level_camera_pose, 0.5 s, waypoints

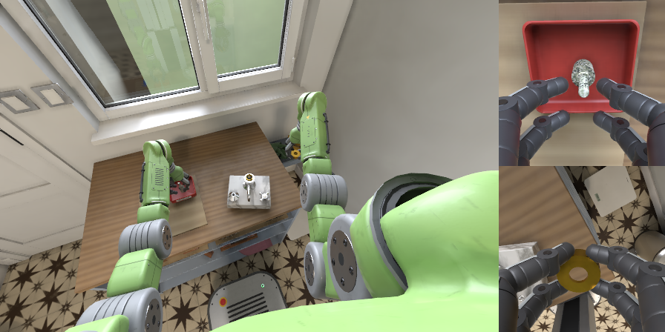R 208 618 521, 0 100 0, 99 0 -12, 9, tips 21 -14 143, 18 12 144, -18 14 145, -18 -20 145. L -321 733 415, 0 100 0, 95 0 32, 25, tips 18 21 147, 18 -21 147, -18 -20 147, -18 20 147. Base. Camera 807, 0 81 59, 100 0 0
R552654380500600500599500488009t500500500i500500500m500500500r500500500 L420683354500600500595500532025t500500500i500500500m500500500r500500500 B500500500

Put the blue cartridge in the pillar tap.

R552654380500600500599500488000t498517492i500471483m500469482r500534482 L415671343500600500595500532026i500499500
